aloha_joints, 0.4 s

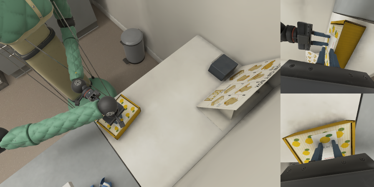R joints 30 30 -59 101 40 -92 59, 636 -87 83, 0 0 -100, -5 -100 0, 30. L joints -18 2 -37 103 -85 -35 -10, 536 -76 97, 98 -5 -18, -18 1 -98, 14. Torso joints 946. Base. Camera 961 -180 967, -32 30 -90, 81 58 -10
[-0.310, 0.034, -0.653, 1.800, -1.482, -0.607, -0.183, 0.13, 0.522, 0.520, -1.028, 1.765, 0.701, -1.606, 1.024, 0.27, 0.946, 0.000, 0.000, 0.000]

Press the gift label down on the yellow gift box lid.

[-0.363, 0.112, -0.612, 1.909, -1.412, -0.582, -0.225, 0.28, 0.512, 0.533, -1.026, 1.814, 0.701, -1.632, 1.047, 0.27, 0.946, 0.000, 0.000, 0.000]
